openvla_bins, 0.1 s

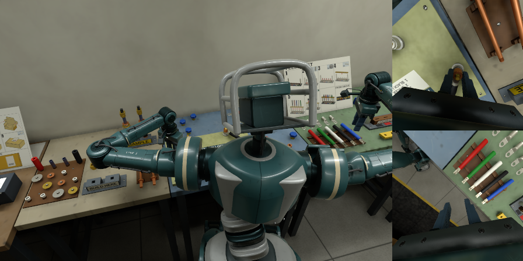R 678 -22 998, 5 78 62, 32 -60 73, 33. L -110 101 1122, 6 79 62, -84 -29 45, 21. Base. Camera 822, -6 -78 -62

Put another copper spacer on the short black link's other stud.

128 128 128 128 128 128 83 128 128 128 128 128 128 76 128 128 128
